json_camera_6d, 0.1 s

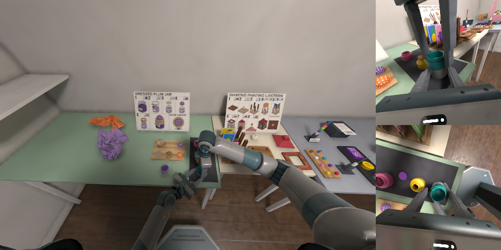R 80 249 719, 0 70 71, 7 71 -70, 70. L 79 280 749, 68 -26 69, 70 51 -50, 50. Base. Camera 747, 0 -71 -71
{"right": {"position": [0.080, 0.249, 0.719], "rotation": [0.997, -0.051, 0.050, 0.072, 0.708, -0.703], "gripper": 0.070}, "left": {"position": [0.079, 0.280, 0.749], "rotation": [0.219, -0.824, -0.523, 0.700, 0.506, -0.504], "gripper": 0.050}, "base": [0.000, 0.000, 0.000]}

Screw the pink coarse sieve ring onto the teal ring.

{"right": {"position": [0.080, 0.232, 0.705], "rotation": [0.937, -0.247, 0.246, 0.348, 0.665, -0.661], "gripper": 0.070}, "left": {"position": [0.079, 0.280, 0.749], "rotation": [0.220, -0.824, -0.523, 0.700, 0.507, -0.504], "gripper": 0.041}, "base": [0.000, 0.000, 0.000]}
